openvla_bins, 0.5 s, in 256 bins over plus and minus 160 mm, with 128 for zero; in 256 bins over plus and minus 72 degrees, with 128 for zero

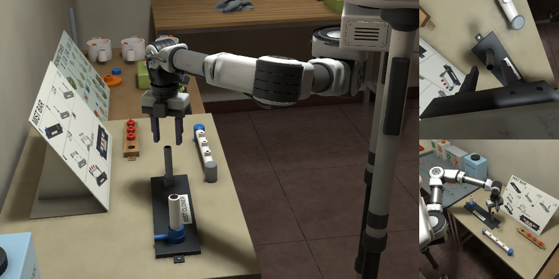R -106 -3 1475, 2 89 45, 95 11 -28, 50. Base. Camera 803, -3 -89 -45

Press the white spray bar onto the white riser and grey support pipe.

155 108 203 128 111 119 115 128 128 128
